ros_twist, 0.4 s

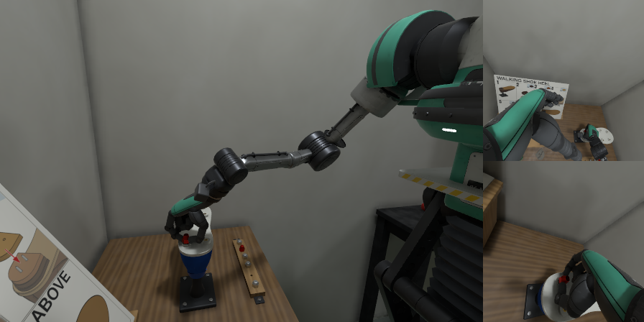R 522 -247 169, -1 1 -100, 87 -50 -1, 5, tips 18 33 106, 18 61 108, 7 45 63, -10 42 56, -22 42 51. L 497 31 646, -4 -73 -68, -93 -23 29, 96, tips 15 12 123, 21 -106 124, 4 -106 125, -13 -107 122, -28 -104 102. Base. Camera 514 262 494, -23 -94 -24, -97 23 2

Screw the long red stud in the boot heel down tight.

right_twist: {linear: {x: -0.003, y: 0.004, z: 0.001}, angular: {x: -0.01, y: -0.02, z: -1.96}}
right_gripper: {position: 0.000}
right_thumb: {thumb_x: 0.000, thumb_y: -0.003, thumb_z: 0.002}
right_index: {index_x: 0.000, index_y: 0.000, index_z: 0.000}
right_middle: {middle_x: 0.000, middle_y: 0.000, middle_z: 0.000}
right_ring: {ring_x: 0.000, ring_y: 0.000, ring_z: 0.000}
right_little: {little_x: 0.000, little_y: 0.000, little_z: 0.000}
left_twist: {linear: {x: 0.000, y: 0.000, z: 0.000}, angular: {x: 0.00, y: 0.00, z: 0.00}}
left_gripper: {position: 0.096}
left_thumb: {thumb_x: 0.000, thumb_y: 0.000, thumb_z: 0.000}
left_index: {index_x: 0.000, index_y: 0.000, index_z: 0.000}
left_middle: {middle_x: 0.000, middle_y: 0.000, middle_z: 0.000}
left_ring: {ring_x: 0.000, ring_y: 0.000, ring_z: 0.000}
left_little: {little_x: 0.000, little_y: 0.000, little_z: 0.000}
cmd_vel: {linear: {x: 0.000, y: 0.000}, angular: {z: 0.000}}
